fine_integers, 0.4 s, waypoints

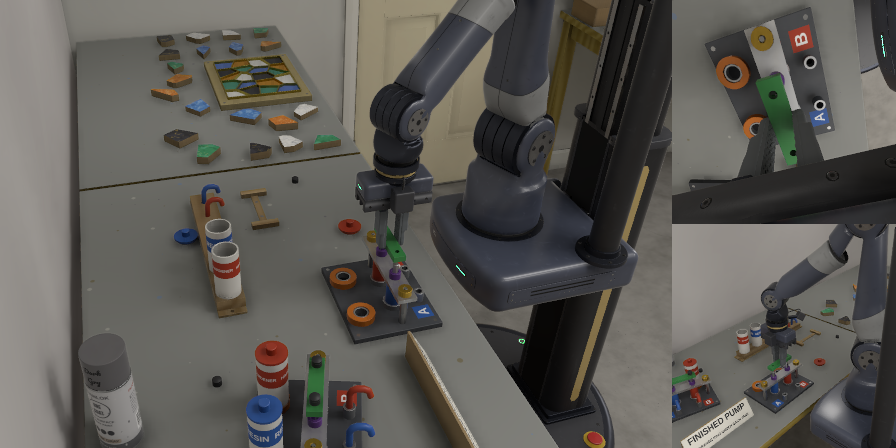R 328 109 127, 0 0 -100, -100 0 0, 20. Base. Camera 702 975 808, -25 -78 -57, -96 30 2
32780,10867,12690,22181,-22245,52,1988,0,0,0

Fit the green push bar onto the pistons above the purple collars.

32780,10867,11890,22238,-22199,-103,1394,7,1,-1
